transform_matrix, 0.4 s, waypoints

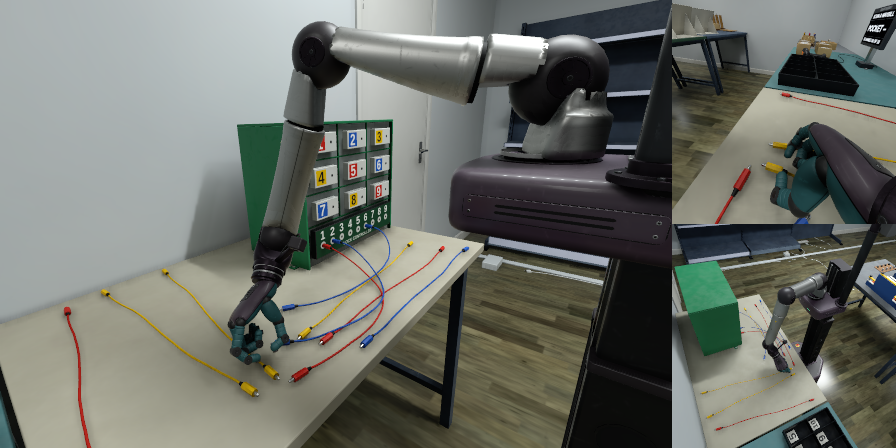R 387 303 25, -51 9 -86, 12 99 4, 11, tips 17 28 106, 17 66 108, 7 44 74, -10 40 66, -21 40 59. Base. Camera -9 576 418, 61 -73 -31, -77 -63 -3
matrix: -0.852 0.120 -0.510 0.387 0.084 0.992 0.093 0.303 0.517 0.036 -0.855 0.025; gripper: 0.011; thumb: 0.017 0.028 0.106; index: 0.017 0.066 0.108; middle: 0.007 0.044 0.074; ring: -0.010 0.040 0.066; little: -0.021 0.040 0.059
base: 0.000 0.000 0.000

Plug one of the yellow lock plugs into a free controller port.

matrix: -0.853 0.096 -0.513 0.378 0.064 0.995 0.079 0.309 0.518 0.035 -0.855 -0.007; gripper: 0.012; index: 0.017 0.065 0.108
